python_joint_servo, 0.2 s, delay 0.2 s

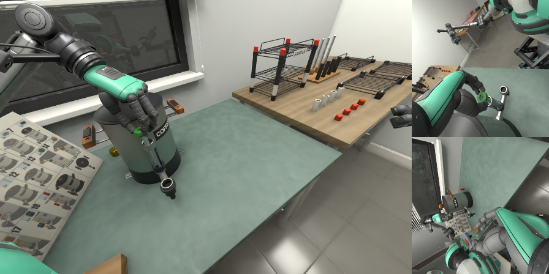R joints 68 49 -21 83 -51 103 -99, 499 -203 1046, -54 83 15, 41 42 -81, 30, tips 15 24 124, 23 69 126, 6 69 125, -10 40 66, -21 39 60. L joints 63 78 -17 111 126 -97 -44, 409 284 996, -2 -5 -100, -10 99 -5, 22, tips 15 -28 125, 23 -64 125, 6 -66 125, -10 -43 56, -22 -41 51. Torso joints 136. Base. Head 20 24. Camera 208 31 1180, 71 31 -63, 33 -94 -9
right.servo_j([1.184, 0.864, -0.370, 1.449, -0.882, 1.792, -1.729])
right.gripper.move(0.030)
right.move_thumb(0.015, 0.024, 0.124)
right.move_index(0.023, 0.069, 0.126)
right.move_middle(0.006, 0.069, 0.125)
right.move_ring(-0.010, 0.040, 0.066)
right.move_little(-0.021, 0.039, 0.060)
left.servo_j([1.100, 1.358, -0.297, 1.933, 2.199, -1.685, -0.765])
left.gripper.move(0.022)
left.move_thumb(0.015, -0.028, 0.125)
left.move_index(0.023, -0.064, 0.125)
left.move_middle(0.006, -0.066, 0.125)
left.move_ring(-0.010, -0.043, 0.056)
left.move_little(-0.022, -0.041, 0.051)
torso.move(0.136)
base.move(0.000, 0.000, 0.000)
head.move(0.348, 0.426)

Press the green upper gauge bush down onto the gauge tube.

right.move_thumb(0.015, 0.023, 0.124)
left.servo_j([1.087, 1.372, -0.290, 1.941, 2.209, -1.676, -0.769])
left.gripper.move(0.007)
left.move_thumb(0.015, -0.041, 0.121)
left.move_index(0.023, -0.059, 0.124)
left.move_middle(0.006, -0.059, 0.122)
left.move_ring(-0.011, -0.042, 0.056)
left.move_little(-0.021, -0.041, 0.051)
head.move(0.347, 0.426)
